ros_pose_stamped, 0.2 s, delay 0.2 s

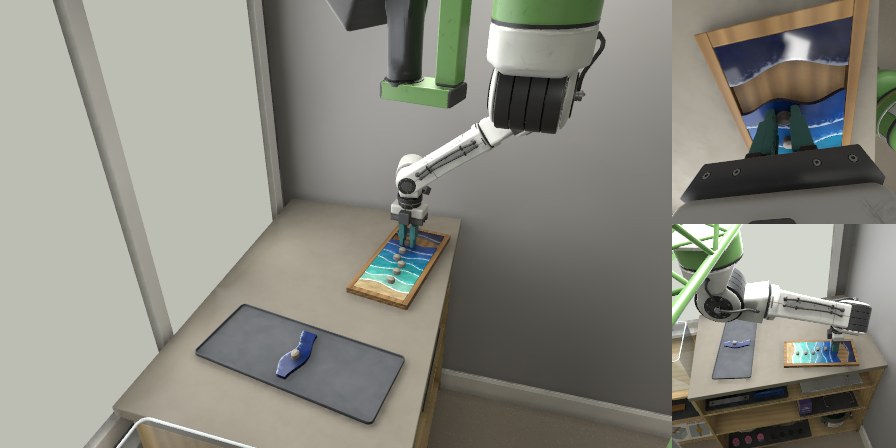R 691 -335 32, 0 1 -100, -99 -12 0, 21. Base. Camera 145 760 802, 51 -70 -50, -82 -57 -4
pose: {position: {x: 0.6908, y: -0.3353, z: 0.0317}, orientation: {x: -0.749, y: 0.662, z: 0.003, w: 0.002}}
gripper: {position: 0.0205}
base: {forward: 0.0000, left: 0.0000, turn_left: 0.000}

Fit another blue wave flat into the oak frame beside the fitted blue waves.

pose: {position: {x: 0.6904, y: -0.3357, z: 0.0315}, orientation: {x: -0.749, y: 0.662, z: 0.000, w: 0.003}}
gripper: {position: 0.0366}
